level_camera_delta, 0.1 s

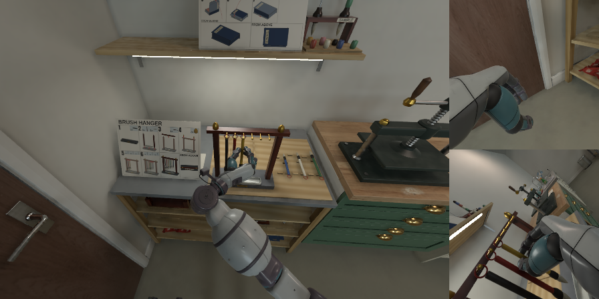R 72 489 493, 11 2 99, 99 1 -11, 7, tips 21 44 153, 30 71 155, 6 72 154. L -329 1173 75, -1 97 25, 97 7 -22, 40, tips 21 -27 153, 30 -88 154, 6 -88 155. Base. Camera 1538, 0 70 72, 100 0 0

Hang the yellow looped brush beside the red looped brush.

R501500499500500500493t500501500i500500500m500500500 L500500500500500500499t500500500i500500500m500500500 B500500500
